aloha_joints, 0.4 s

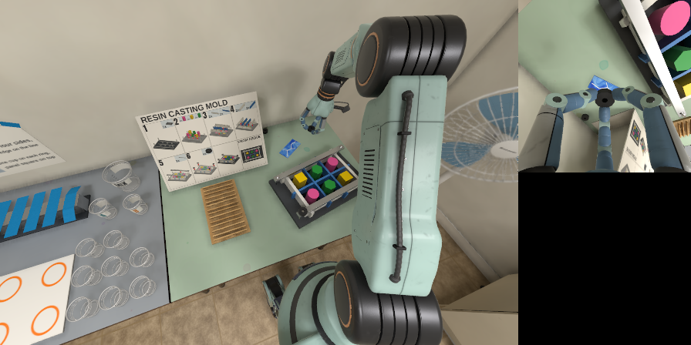R joints 24 38 82 11 54 -151, 528 -209 936, 4 9 -100, -52 85 6, 23, tips 0 -20 145, 17 10 145, -16 9 145. Torso joints 278. Base. Camera 38 187 1515, 51 -18 -84, -33 -94 0
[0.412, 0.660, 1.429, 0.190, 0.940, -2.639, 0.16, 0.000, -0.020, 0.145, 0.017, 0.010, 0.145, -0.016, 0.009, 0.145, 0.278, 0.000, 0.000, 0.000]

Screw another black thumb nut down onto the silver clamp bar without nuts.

[0.578, 0.626, 1.528, 0.197, 0.901, -2.813, 0.06, 0.000, -0.007, 0.140, 0.000, -0.001, 0.136, 0.000, -0.001, 0.136, 0.278, 0.000, 0.000, 0.000]
